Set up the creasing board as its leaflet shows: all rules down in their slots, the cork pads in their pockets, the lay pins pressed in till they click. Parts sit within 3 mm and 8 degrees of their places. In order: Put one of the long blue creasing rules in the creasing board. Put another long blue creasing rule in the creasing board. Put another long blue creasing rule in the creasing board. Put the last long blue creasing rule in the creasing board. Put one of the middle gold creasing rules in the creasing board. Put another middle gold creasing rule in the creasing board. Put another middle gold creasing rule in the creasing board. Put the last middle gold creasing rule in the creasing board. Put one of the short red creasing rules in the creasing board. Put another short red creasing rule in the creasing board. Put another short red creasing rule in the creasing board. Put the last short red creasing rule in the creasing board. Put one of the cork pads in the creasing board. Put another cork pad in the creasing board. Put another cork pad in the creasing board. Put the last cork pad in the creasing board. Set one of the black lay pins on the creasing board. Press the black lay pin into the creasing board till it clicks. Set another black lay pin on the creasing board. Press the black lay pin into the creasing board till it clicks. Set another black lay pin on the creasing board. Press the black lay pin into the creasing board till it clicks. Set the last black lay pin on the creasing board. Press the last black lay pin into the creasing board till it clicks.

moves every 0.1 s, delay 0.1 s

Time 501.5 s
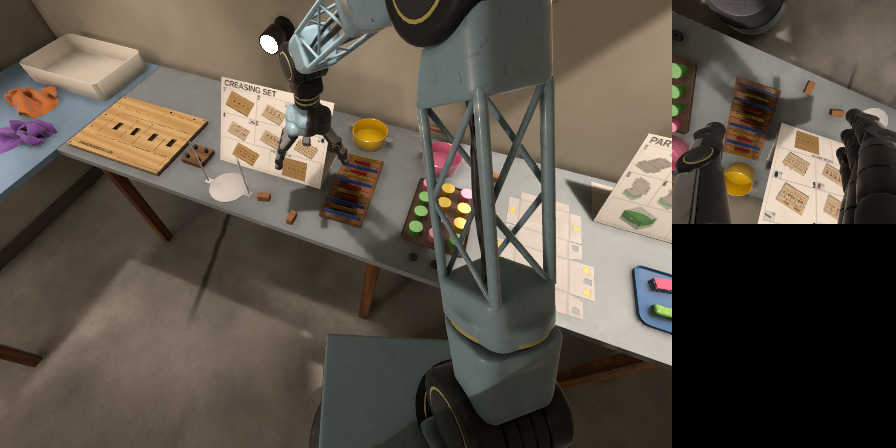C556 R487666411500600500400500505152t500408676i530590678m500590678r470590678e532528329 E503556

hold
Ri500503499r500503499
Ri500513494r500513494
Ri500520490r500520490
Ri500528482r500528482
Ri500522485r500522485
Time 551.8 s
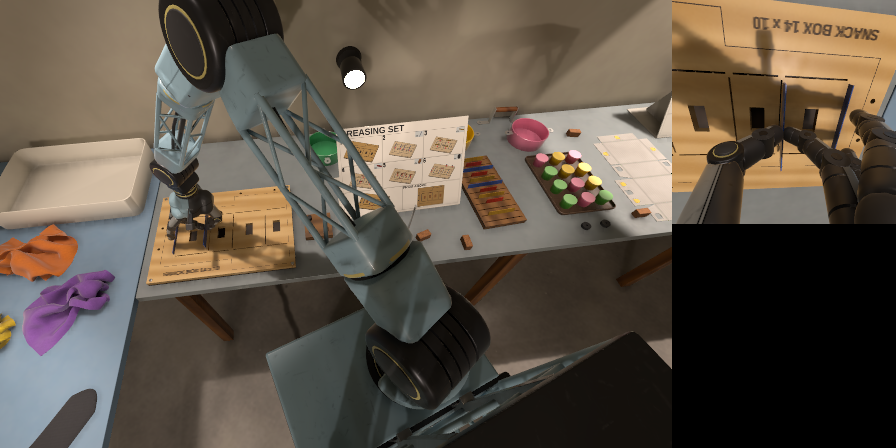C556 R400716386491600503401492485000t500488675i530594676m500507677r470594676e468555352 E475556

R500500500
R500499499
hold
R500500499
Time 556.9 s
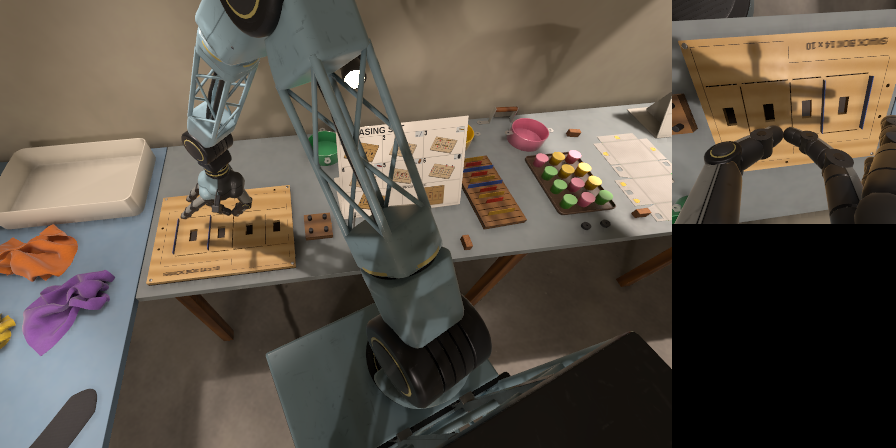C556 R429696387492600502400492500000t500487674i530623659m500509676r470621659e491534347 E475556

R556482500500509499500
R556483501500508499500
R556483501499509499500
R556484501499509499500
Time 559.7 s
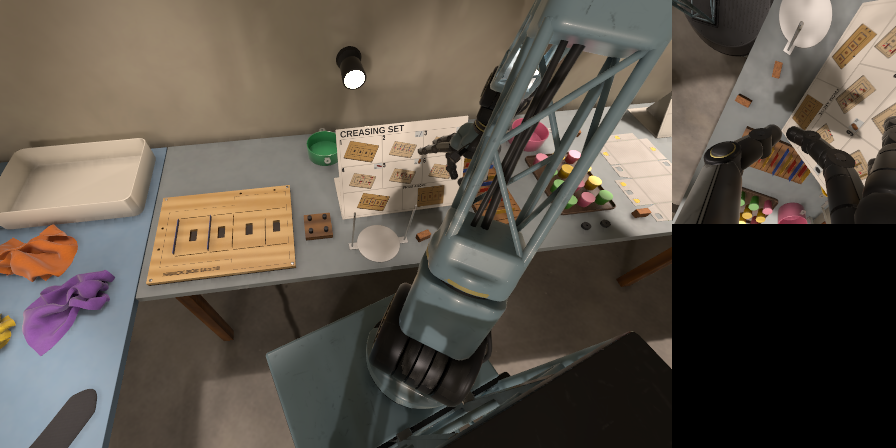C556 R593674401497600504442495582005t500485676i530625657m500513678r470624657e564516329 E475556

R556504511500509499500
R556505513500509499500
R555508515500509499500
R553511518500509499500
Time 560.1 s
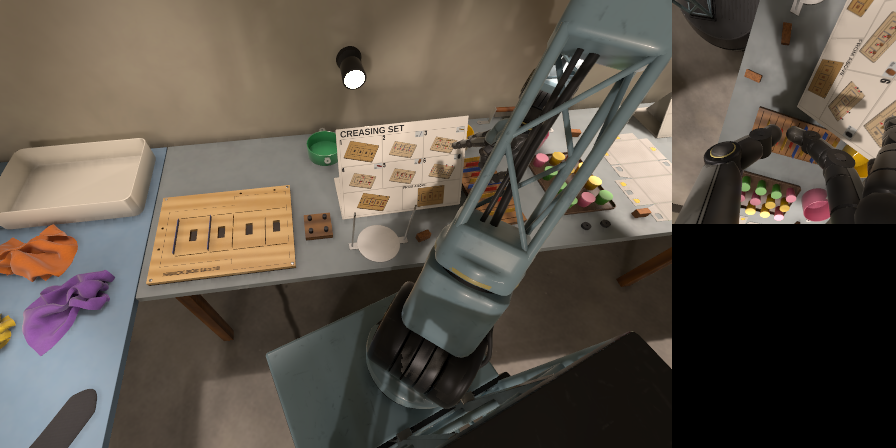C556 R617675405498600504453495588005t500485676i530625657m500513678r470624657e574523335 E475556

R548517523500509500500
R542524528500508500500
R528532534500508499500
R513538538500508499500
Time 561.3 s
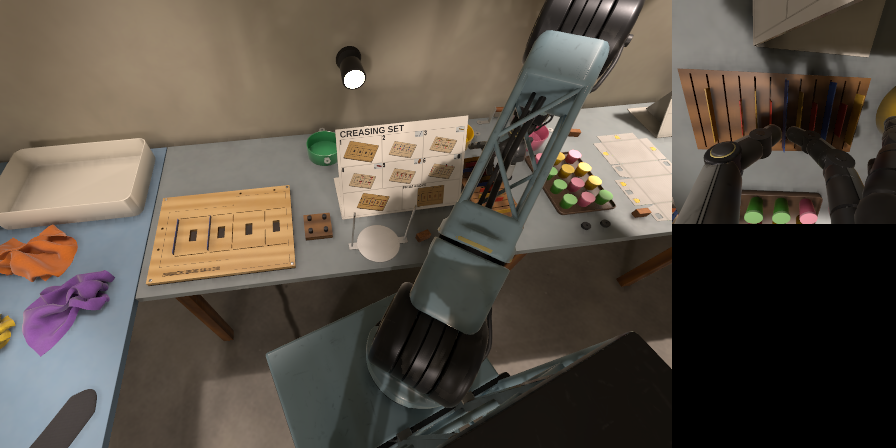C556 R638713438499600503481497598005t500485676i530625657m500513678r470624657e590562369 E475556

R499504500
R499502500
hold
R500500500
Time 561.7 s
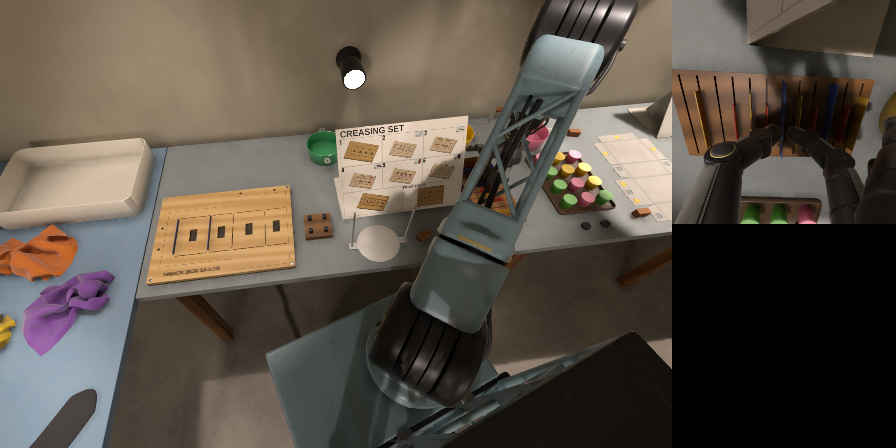C556 R638716439499600504481496598005t500485676i530625657m500513678r470624657e591564370 E475556

hold
R501500499
hold
hold
R499507500
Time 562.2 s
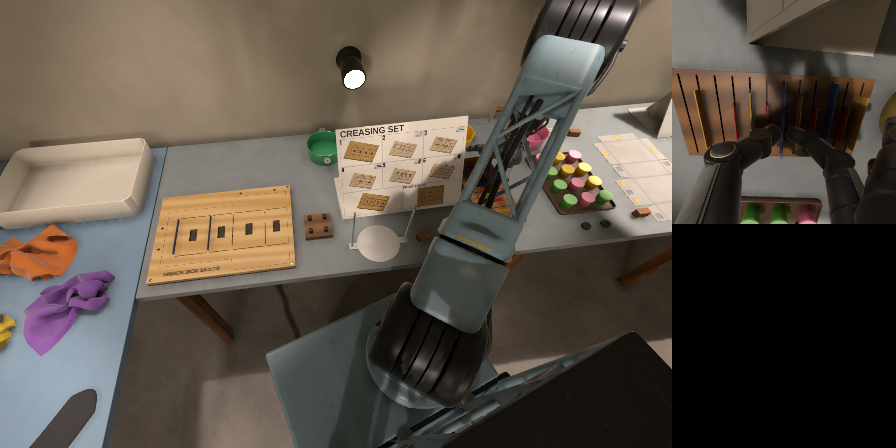C556 R638716439499600504481496598005t500485676i530625657m500513678r470624657e591564370 E475556

R499514499
R499518499
R500514500500500500500
R500508500
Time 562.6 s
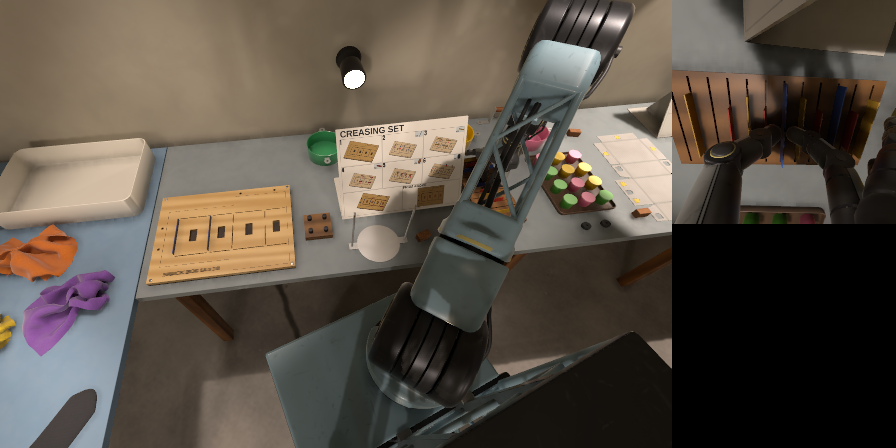C556 R638721438499600504481496598005t500485676i530625657m500513678r470624657e592567372 E475556

hold
Rm500503501
R499502500t500501500m500501501
Rt500504500m500498501
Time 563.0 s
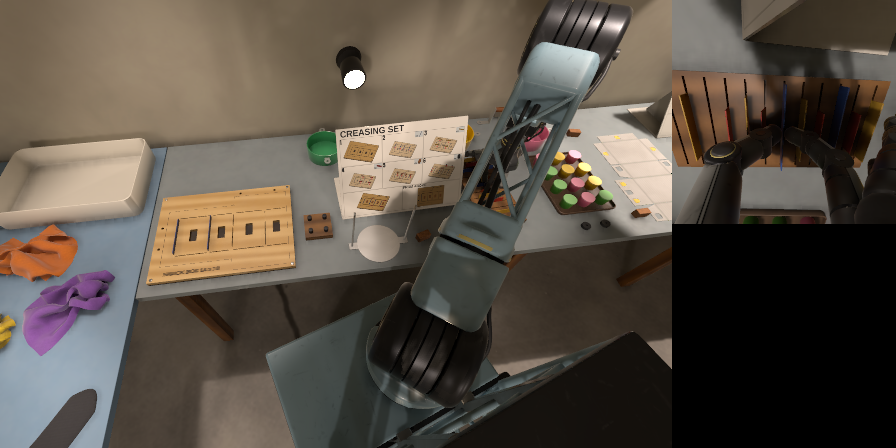C556 R638722439499600504481496598002t500485676i530625657m500511677r470624657e592568372 E475556

hold
Rt500499500m500502501
Rt500503498i500498502m500496498r500499502
Rt500507497i500493506m500489495r500496504
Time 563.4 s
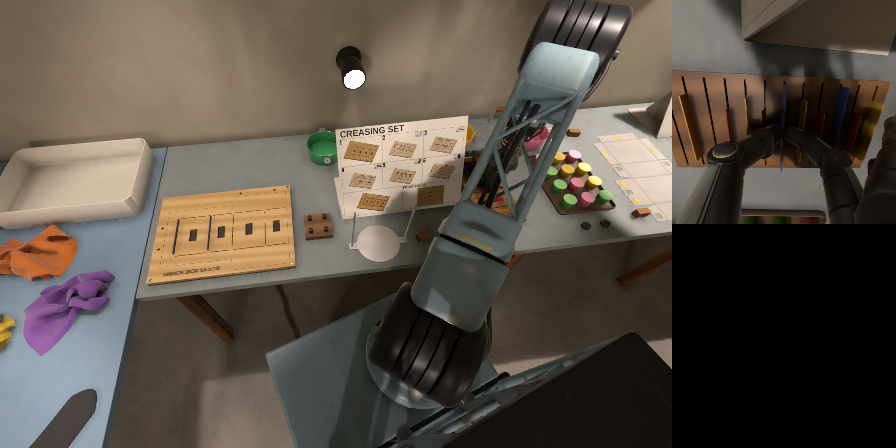C556 R638722439499600504481496598000t500486676i530625657m500509678r470624657e592568372 E475556

R500500500t500511495m500485493r500493506
R500494500i500492506r500493506
R500488500i500492506r500492506
R500481500t500510496i500492506m500486493r500492506
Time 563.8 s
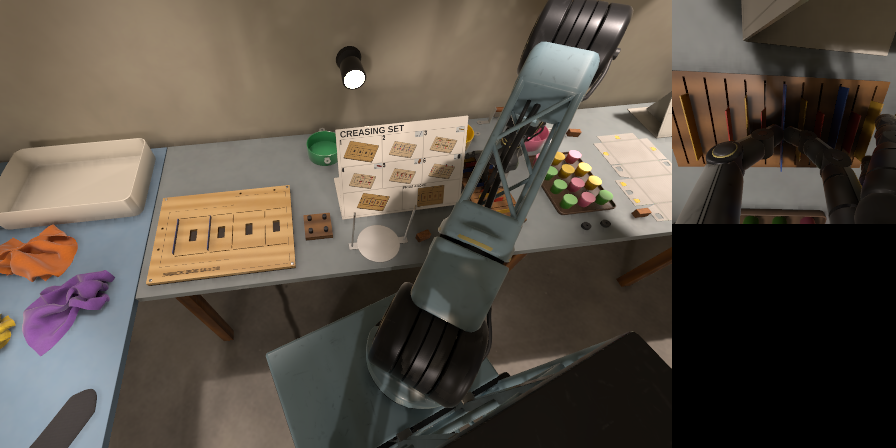C556 R638721438499600504481496598000t500488675i530617663m500508677r470618663e592568372 E475556

R500480499i500492505r500492506
R501485500i500492505r500492505
Ri500492505r500492505
Ri500492505r500492505
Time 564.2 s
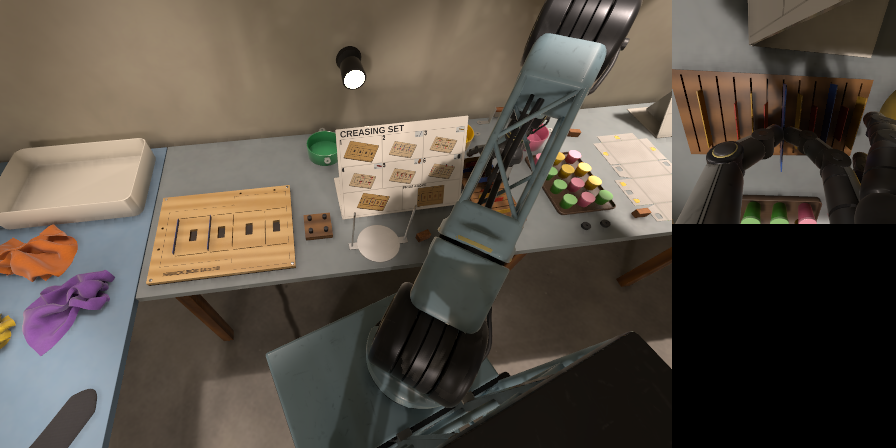C556 R638715439499600504481496598000t500488675i530607670m500508677r470608669e591563370 E475556

Ri500492505r500492505
R500498499
R500488496
R501476491500499500500
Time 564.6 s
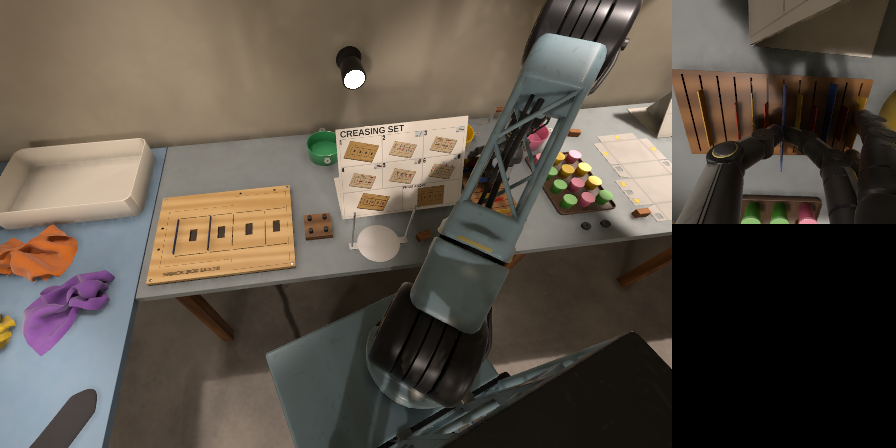C556 R638715438499600504481496598000t500488675i530599675m500508677r470600675e591563370 E475556

R502462484500497500500
R503455479500495500500
R503451476500493500500
R502450473500492500500
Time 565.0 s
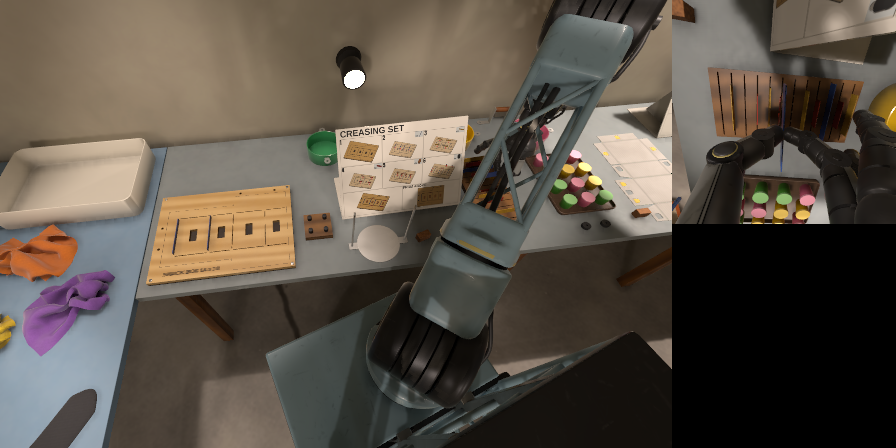C556 R639699432499600504476496597000t500488675i530598675m500508677r470599675e589552362 E475556

R503450470500492500500
R501451470500492501500
R494453470499492501500
R485456470499492500500
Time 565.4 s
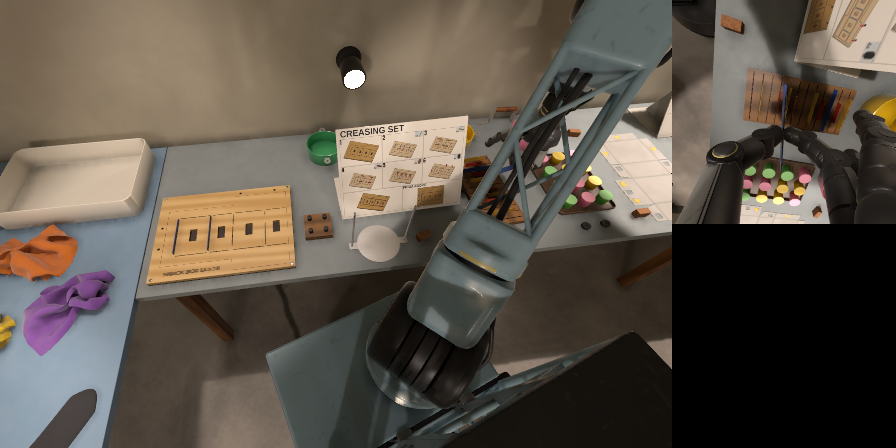C556 R640679420499600505465495594000t500488675i530598675m500508677r470599675e587537348 E475556

R471462472499492500500
R461468475500491500500
R453476479500491501500
R449483482499491501500
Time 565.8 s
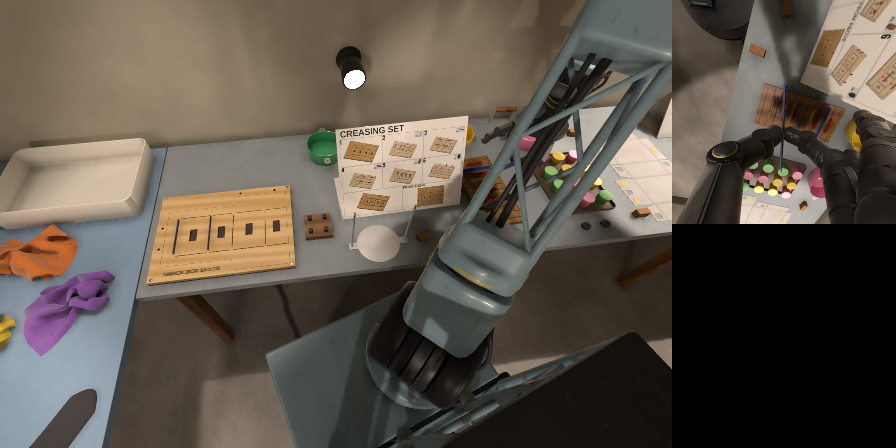C556 R628664409499600506454495589000t500488675i530598675m500508677r470599675e577523334 E475556

R445488485499491501500
R443492488499491500500
R443495489500491500500
R443497491500490501500
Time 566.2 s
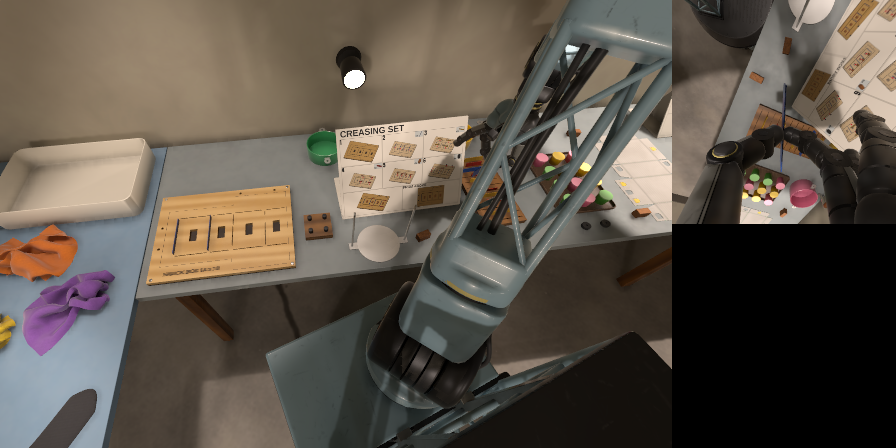C556 R606660403499600505443495582000t500488675i530598675m500508677r470599675e566514324 E475556

R443498492500490501500
R443499492500490501500
R442500492500490501500
R443500492500490501500
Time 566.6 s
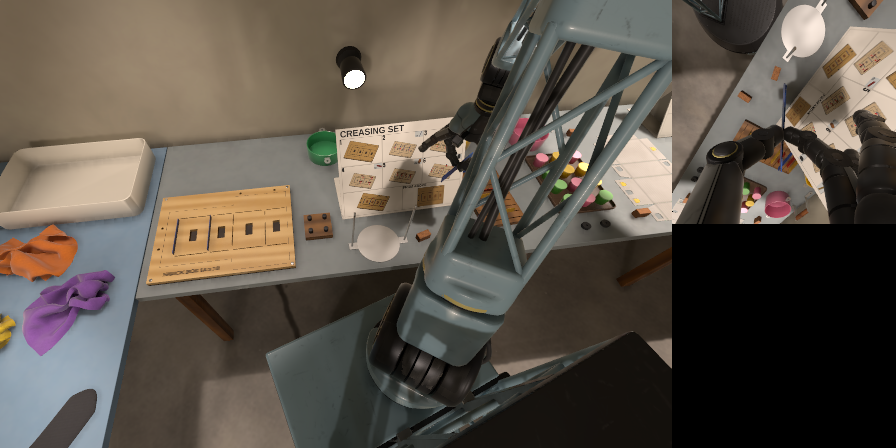C556 R582659399497600505432494573000t500488675i530598675m500508677r470599675e557510317 E475556

R443500493500490501500
R443500492500490500500
R443500492500490500500
R443501492500490501500
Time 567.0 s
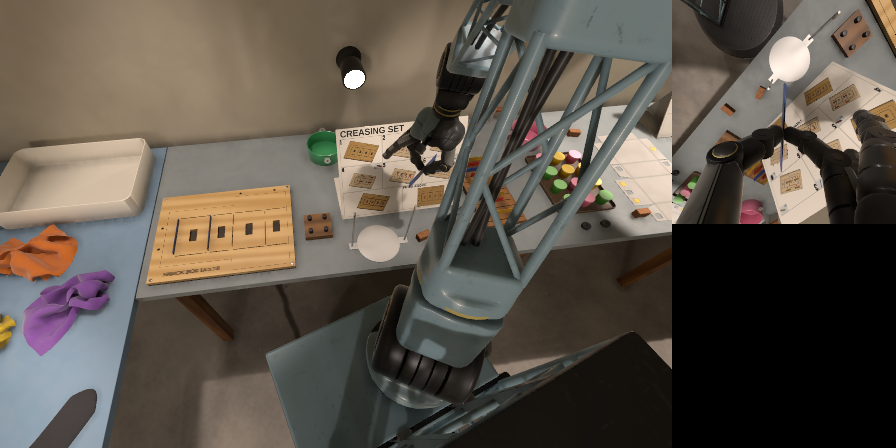C556 R559659396497600505422495563000t500488675i530598675m500508677r470599675e549507313 E475556

R444502493500491501500
R444504493500491501500
R443505494501490501500
R443507494501490501500
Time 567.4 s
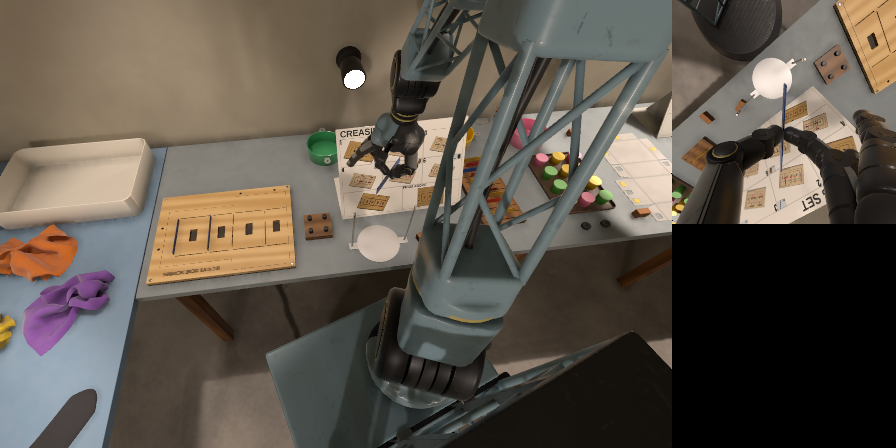C556 R535660393496600505415494552000t500488675i530598675m500508677r470599675e543506310 E475556

R444509495500490501500
R444511496500490501500
R444512496500490501500
R444513496501490501500
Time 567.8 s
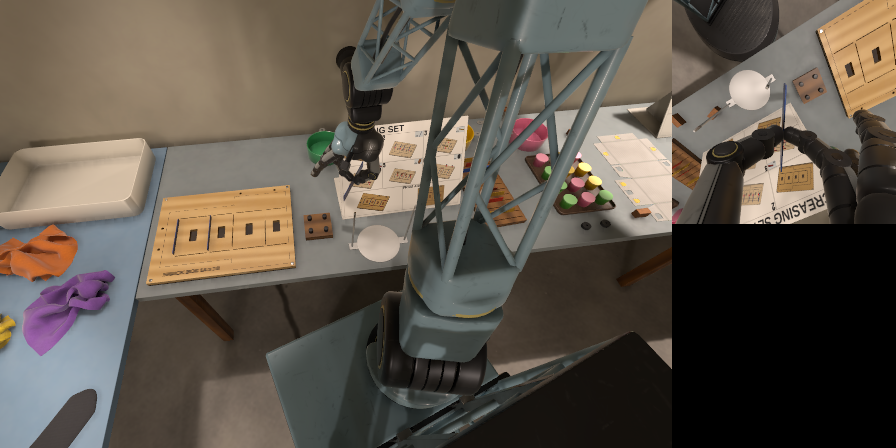C556 R512664391495600505408494539000t500488675i530598675m500508677r470599675e537507314 E475556

R445515497501490502500
R446517497500491502500
R446519497500491501500
R446520498501491501500
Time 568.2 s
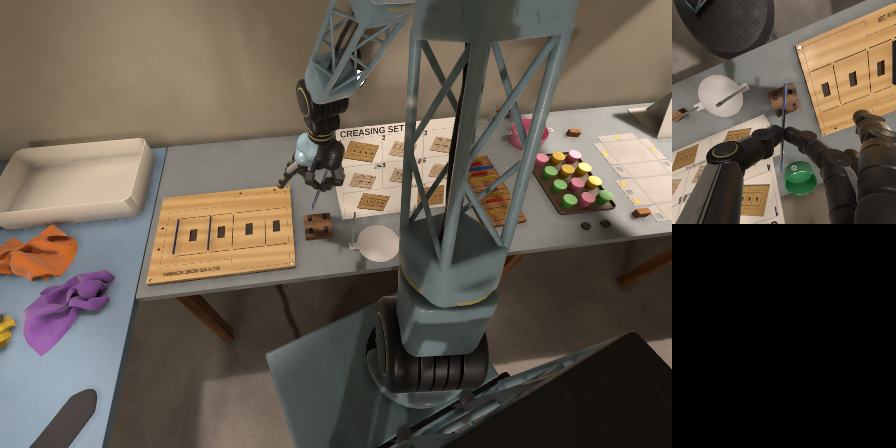C556 R490671389494600504404493526000t500488675i530598675m500508677r470599675e531510322 E475556

R447521499501491501500
R448522499500491501500
R449524500500491501500
R449525499501491501500
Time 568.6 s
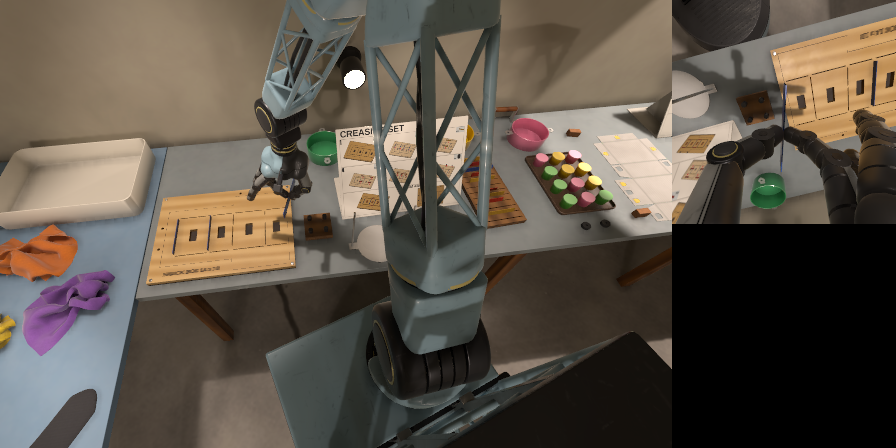C556 R468680389493600504401493513000t500488675i530598675m500508677r470599675e520516333 E475556

R449526499501491501500
R449525499501492501500
R449525501501492502500
R450525501501492502500
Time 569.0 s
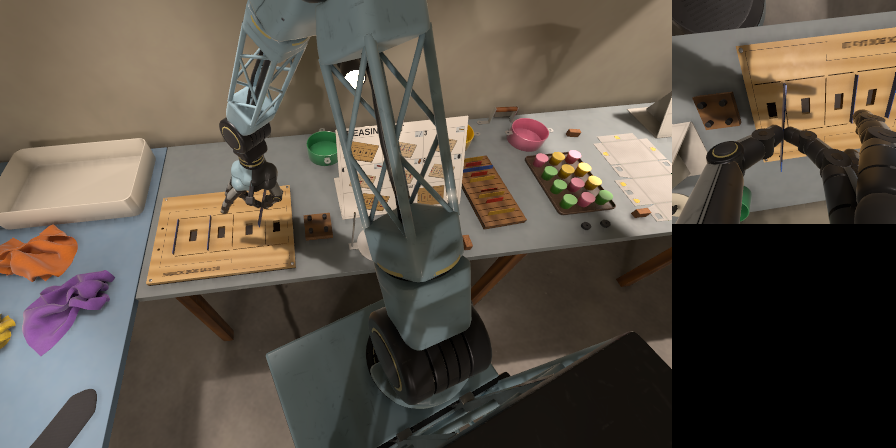C556 R447691388492600503400492501000t500488675i530598675m500508677r470599675e506526343 E475556

R451527501501492501500
R452529500500493501500
R458532500500494501500
R466533500501494501500
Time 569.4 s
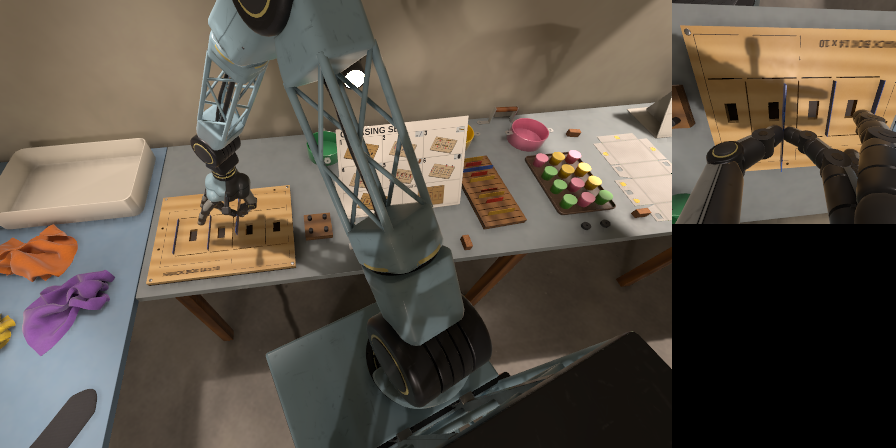C556 R427702388491600502401491491000t500488675i530598675m500508677r470599675e492537351 E475556

R477529500501496501500
R486523499501498501500
R494515500m500485493
R499510500
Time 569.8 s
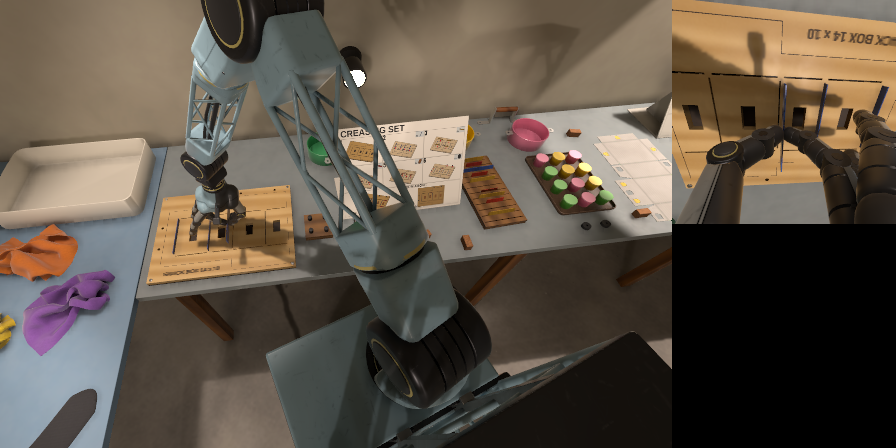C556 R418714388491600502401491486000t500488675i530598675m500508677r470599675e481547356 E475556

R501505500
R500503500
hold
R500501500
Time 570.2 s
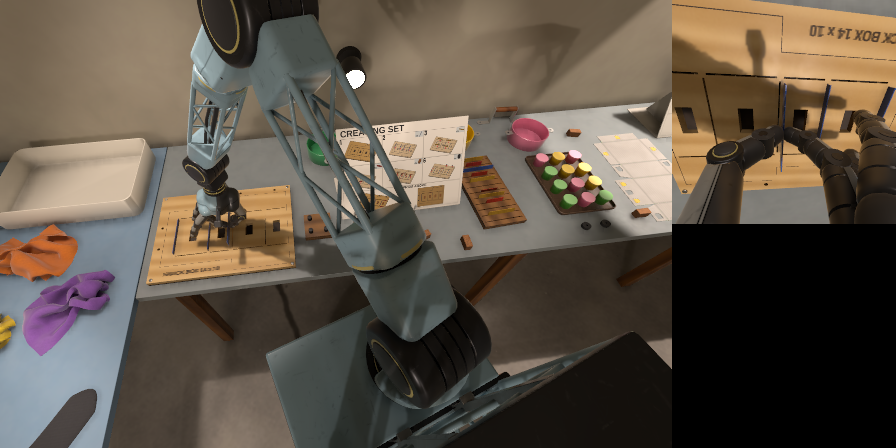C556 R417716388490599503401491486000t500488675i530598675m500508677r470599675e479549356 E475556

hold
hold
hold
hold
R503504501500500499500
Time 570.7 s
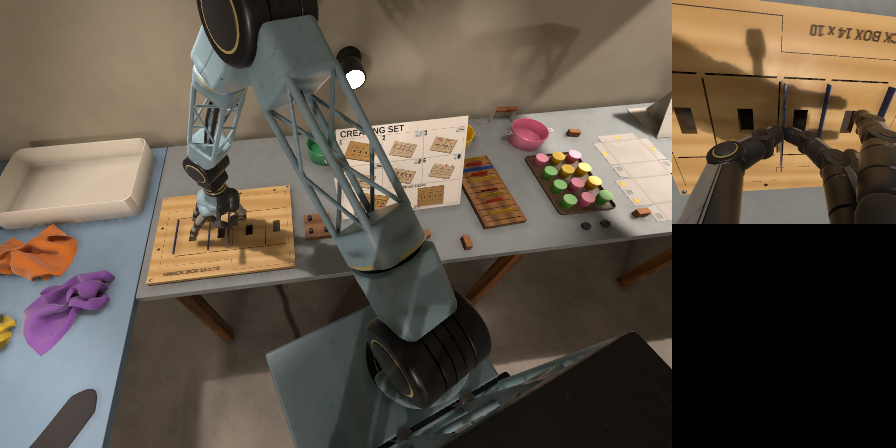C556 R418716388490599503401491486000t500488675i530598675m500508677r470599675e479550356 E475556

R504508503500500498500
R503509502
R501507501
R501504500
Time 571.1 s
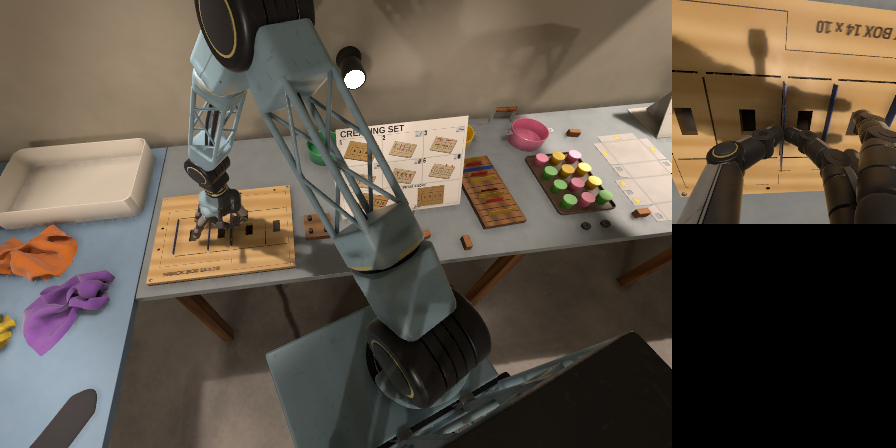C556 R419719389492600503401492486000t500488675i530598675m500508677r470599675e478551357 E475556

R500503500
R500503500
R500504499
R501504499499500500500
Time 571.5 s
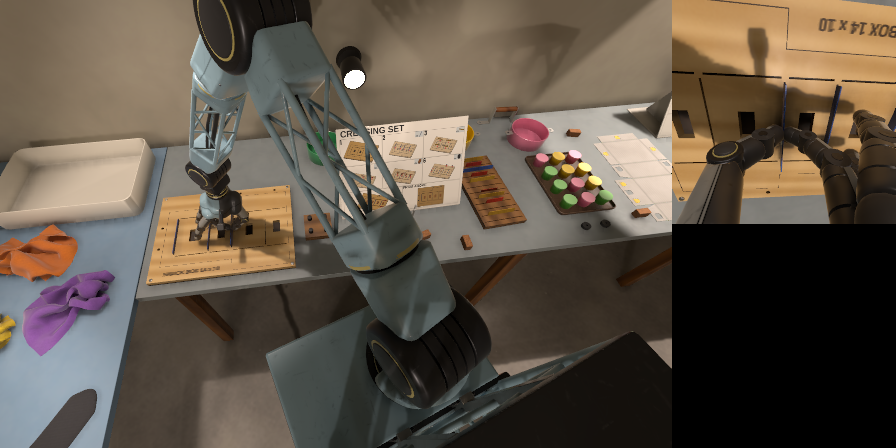C556 R419721389492600503401492486000t500488675i530598675m500508677r470599675e477552358 E475556

R500504500498500500500
R500502501498500500500
R500501500
hold
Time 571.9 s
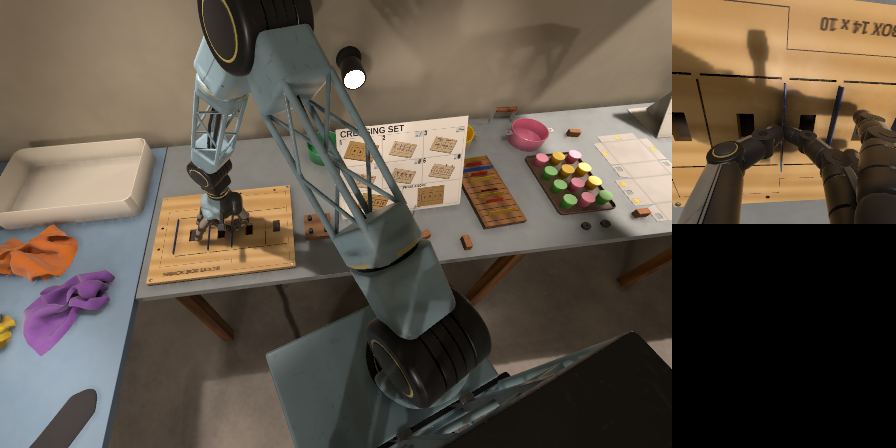C556 R419722389492600501401492486000t500488675i530598675m500508677r470599675e478554359 E475556

hold
Rt500507498m500488495
Rt500502499m500496498
R501500500t500499500m500501500
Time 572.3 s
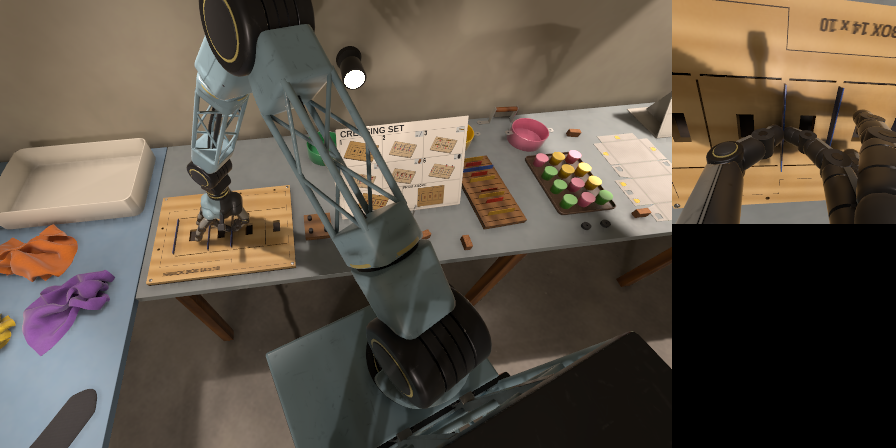C556 R419722389492600501401492486000t500488675i530598675m500508677r470599675e478554360 E475556

hold
Rt500499500
Rm500500499
Rt500497499m500503499
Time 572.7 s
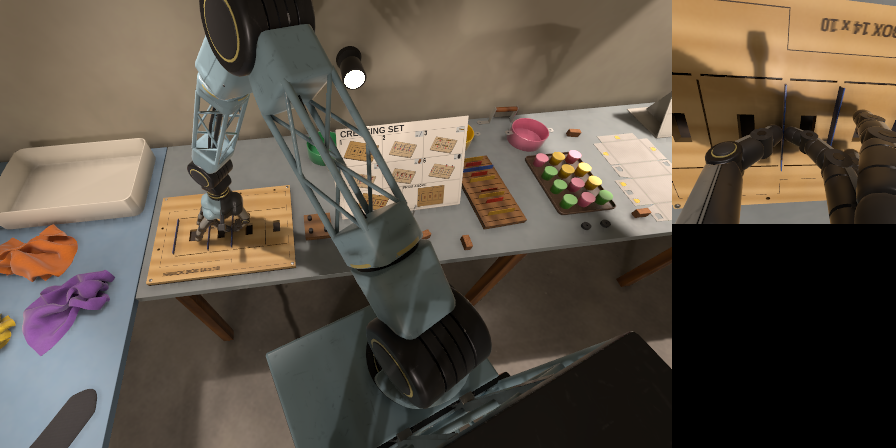C556 R419722389492600501401492486000t500486676i530598675m500510677r470599675e478554360 E475556

Rt500496500i500505497m500505500r500505497
Rt500496500i500515491m500506501r500514491
Ri500520487r500515491
R500499500t500498500i500519487m500503501r500515490
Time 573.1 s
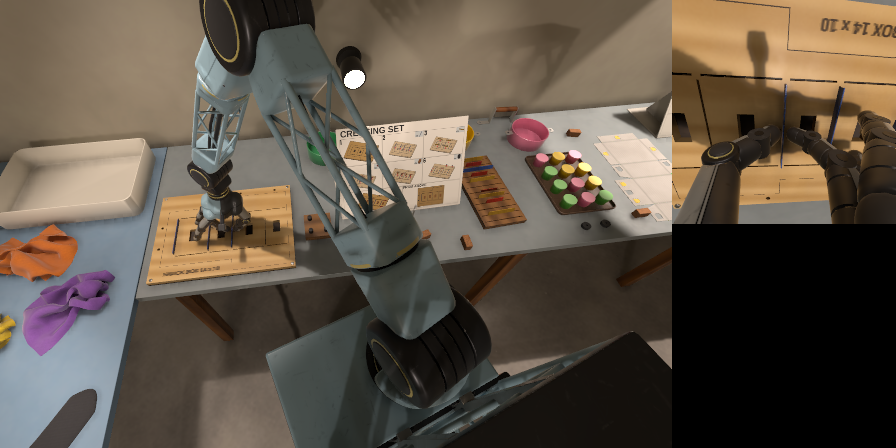C556 R419722389492600501401492486008t500483675i530607671m500514677r470607670e478554360 E475556

R500494500i500512490m500502501r500513490
R501487500t500501501i500508493m500500501r500510491
R505479500500501500500t500501500m500499500
R510473500500503500500t500507498i500502498m500489496r500500499
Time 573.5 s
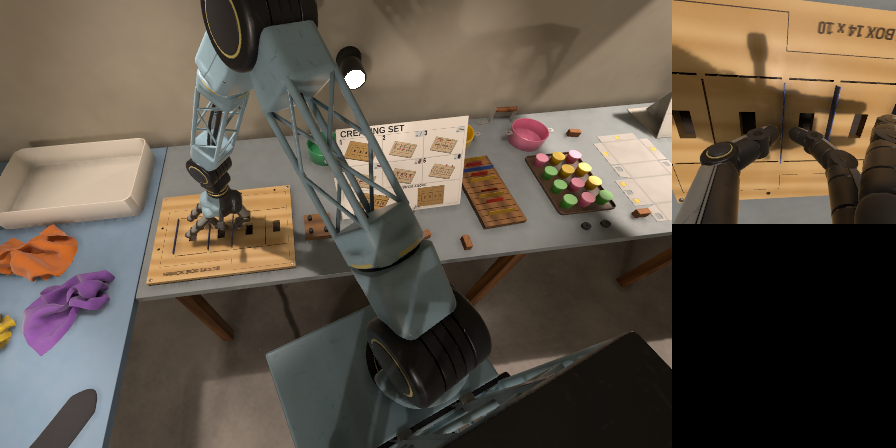C556 R419719389492600501401492486011t500482676i530620661m500516678r470622659e479553359 E475556

R518466500500509500500t500502500i500505496m500498500r500502498
R525462500499515499500t500505499i500503497m500493498r500499501
R532463500499519499500t500499501i500505495m500503502r500503498
R536467500499520499500i500505496
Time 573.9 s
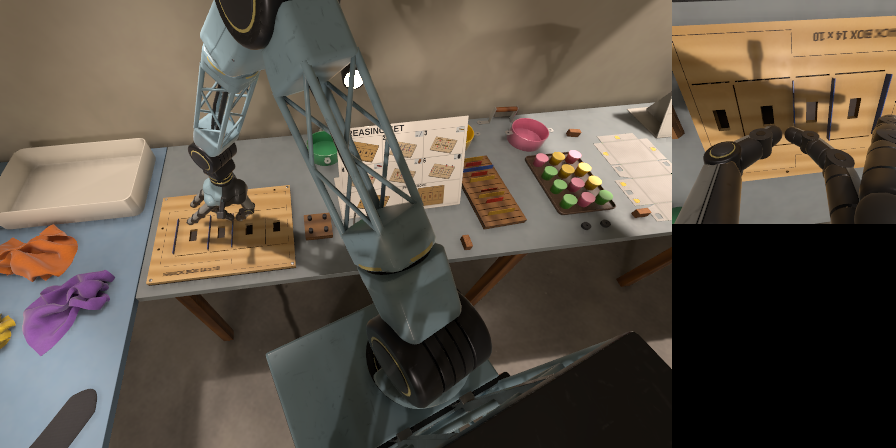C556 R427705389492600502400492501001t500486675i530621661m500510676r470623658e486542353 E475556

R539473499500520500500
R540476499500520500500m500502501
R540478499499519499500
R539479501499519499500
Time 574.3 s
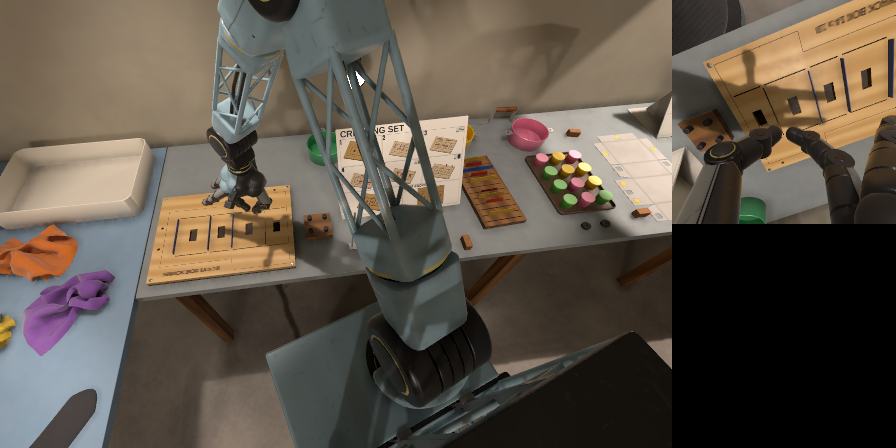C556 R443694389493600504405492530005t500485676i530623659m500513678r470625656e496530344 E475556

R539480500499519499500
R538481500499520499500
R538481500499520499500
R537481500500519499500
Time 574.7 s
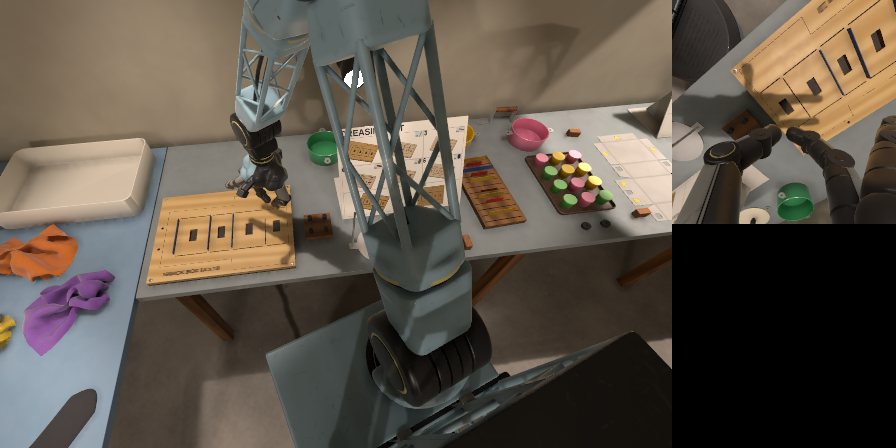C556 R459685389494600505417492555005t500485676i530623658m500513678r470625656e504522336 E475556

R536481500500519499500
R535482500499520500500
R536483500499520500500
R537484501500519499500
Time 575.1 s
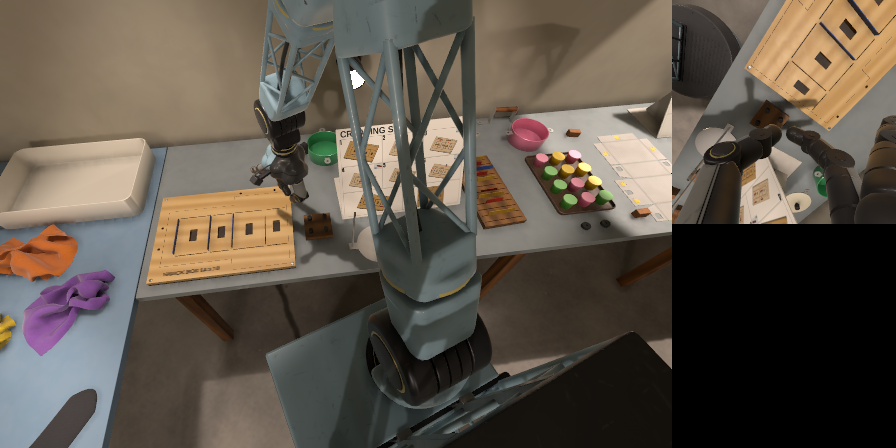C556 R474678389496600506435493576005t500485676i530623658m500513678r470625657e512515328 E475556

R536484500500519499500
R535486501499519499500
R535487502499519499500
R536487502500519500500
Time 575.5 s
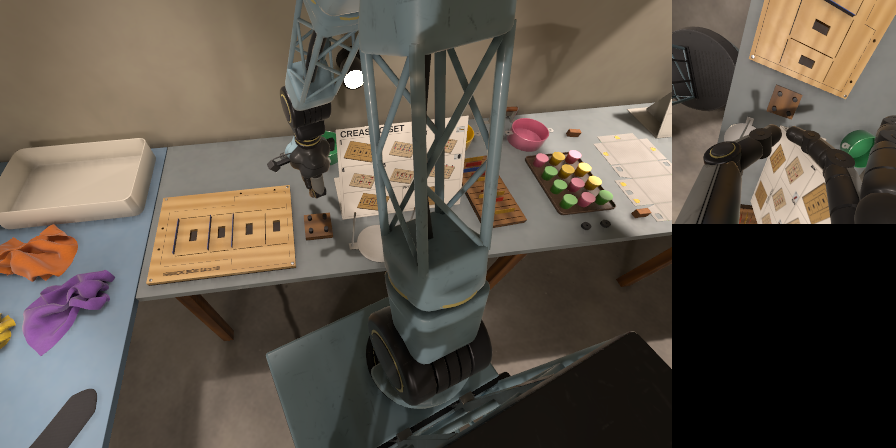C556 R488672389498600506458493591005t500485676i530623658m500513678r470625657e517511320 E475556

R536488502500520500500
R536489502499520499500
R535490502499519499500
R535490502500519499500
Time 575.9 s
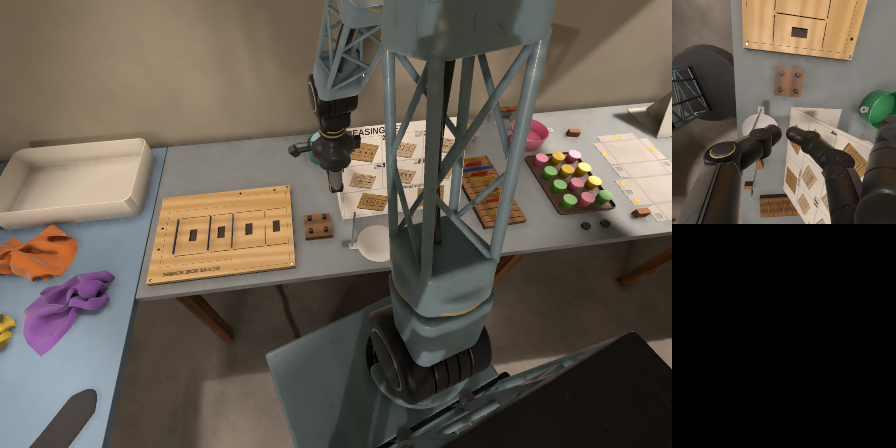C556 R503667390500600506486494599005t500485676i530623658m500513678r470625657e522508315 E475556

R536491502500520500500
R536492503500520500500
R535493504499519499500
R536493503499519499500
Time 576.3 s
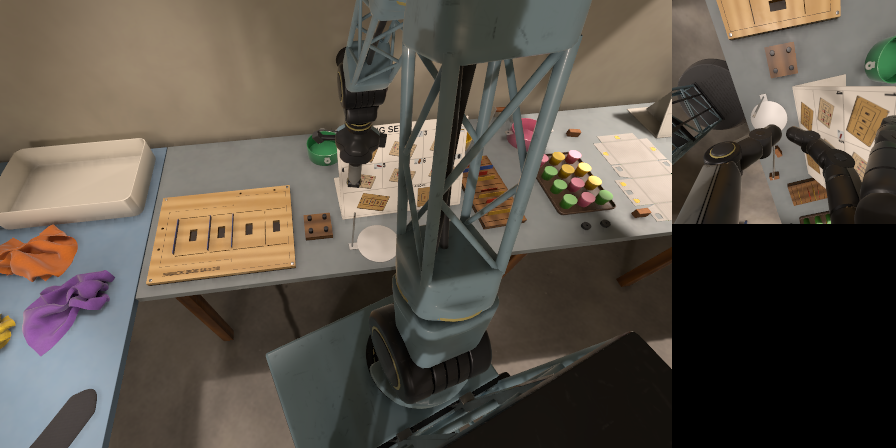C556 R518663391501600506514494599005t500485676i530623658m500513678r470625657e526507311 E475556

R535494504500519500500
R535495504500519500500
R536495503500519499500
R536496504500520499500
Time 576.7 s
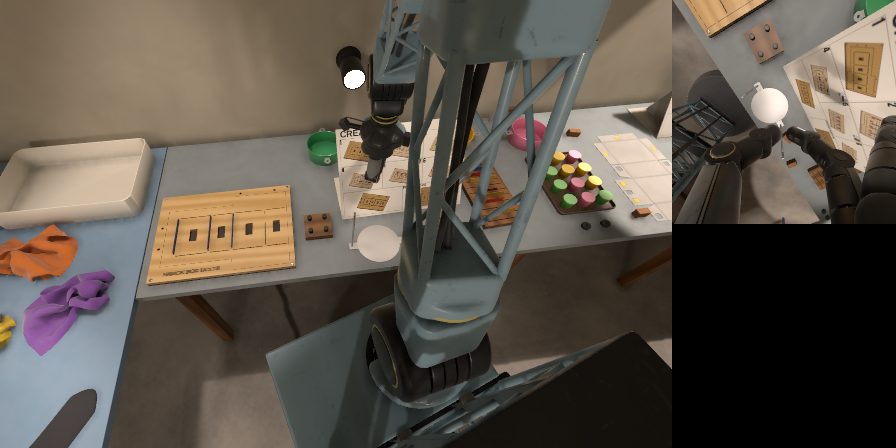C556 R532661393502600505540495591005t500485676i530623658m500513678r470625657e529506310 E475556

R535497504500520500500
R536498504500519500500
R536498505500519499500
R536498505500519499500
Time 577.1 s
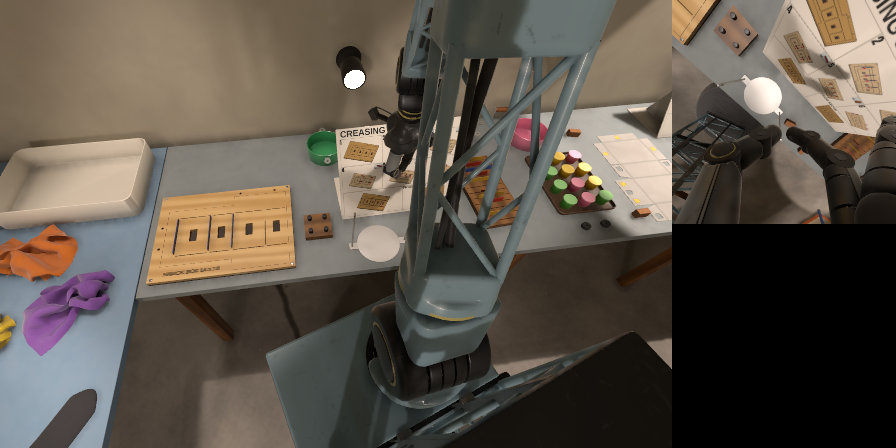C556 R547659394503600504564495577005t500485676i530623658m500513678r470625657e531507312 E475556

R535499505500519500500
R536500505500520500500
R536500505500520500500
R536501505500519500500
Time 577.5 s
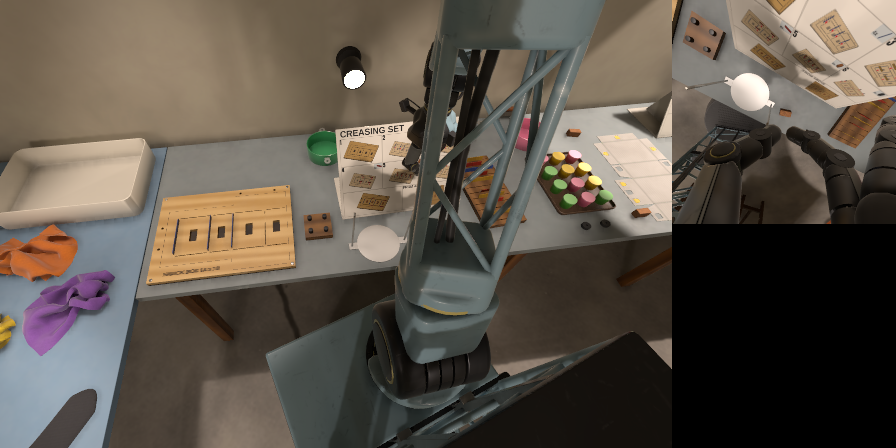C556 R562659396504600503583495555005t500485676i530623658m500513678r470625657e533508316 E475556

R536501506500519500500
R536501507500519499500
R536502507500520499500
R535503508500520500500
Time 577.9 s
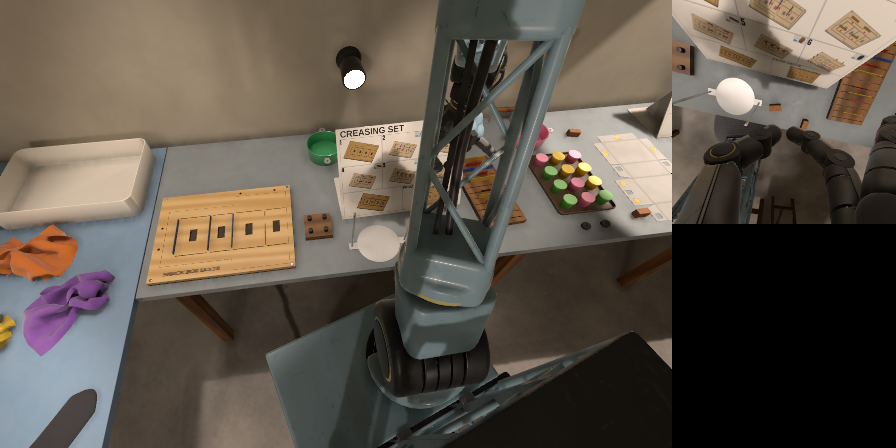C556 R577659399505600501595495531005t500485676i530623658m500513678r470625657e535510322 E475556

R536504509500519500500
R536505510500519500500
R535506511500519499500
R535507512500519499500
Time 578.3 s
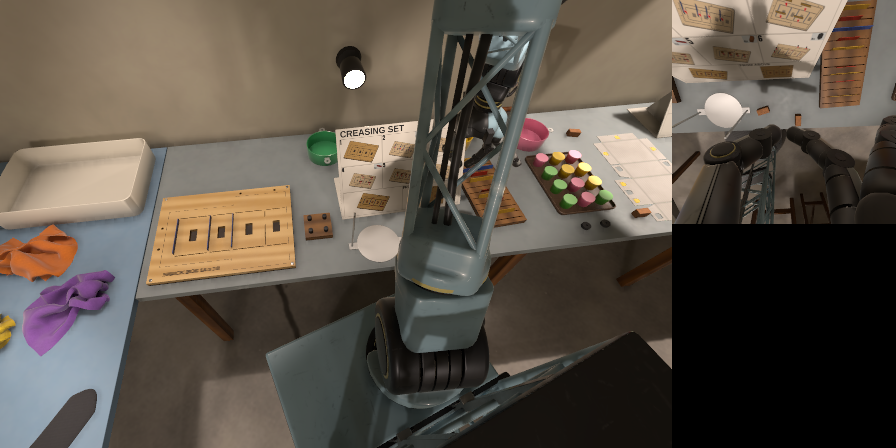C556 R592661402504600499600496503005t500485676i530623658m500513678r470625657e537514331 E475556

R534509515500520500500
R534511516501520500500
R532513517501519500500
R531514518501519499500
